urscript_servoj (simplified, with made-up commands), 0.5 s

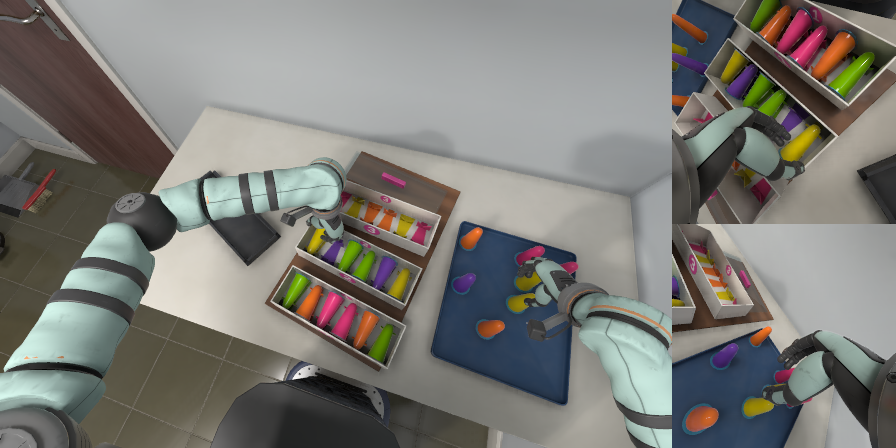R joints 21 55 -11 119 75 -92 52, 468 -300 172, 0 0 -100, 98 21 0, 38, tips 13 14 105, 18 65 105, 3 65 106. L joints 71 37 -71 82 107 -98 -14, 493 133 102, 12 57 -81, 19 79 58, 34, tips 12 -16 105, 18 -62 106, 3 -62 105. Torso joints 283. Base. Camera 237 -29 760, 39 17 -91, 31 -95 -5
right: servoj([0.3624, 0.9680, -0.1849, 2.0717, 1.3035, -1.6000, 0.9029])
right: rq_move(134)
right: set_thumb([0.013, 0.014, 0.105])
right: set_index([0.018, 0.065, 0.105])
right: set_middle([0.003, 0.065, 0.106])
left: servoj([1.2451, 0.6462, -1.2414, 1.4380, 1.8645, -1.7086, -0.2509])
left: rq_move(149)
left: set_thumb([0.012, -0.016, 0.105])
left: set_index([0.018, -0.062, 0.106])
left: set_middle([0.003, -0.062, 0.105])
set_torso([0.283])
set_base([0.000, 0.000, 0.0000])

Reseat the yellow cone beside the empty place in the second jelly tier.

right: rq_move(133)
right: set_thumb([0.013, 0.013, 0.105])
left: servoj([1.2401, 0.6347, -1.2477, 1.4228, 1.8521, -1.7062, -0.2547])
left: set_middle([0.003, -0.063, 0.105])
set_base([0.000, 0.000, 0.0001])
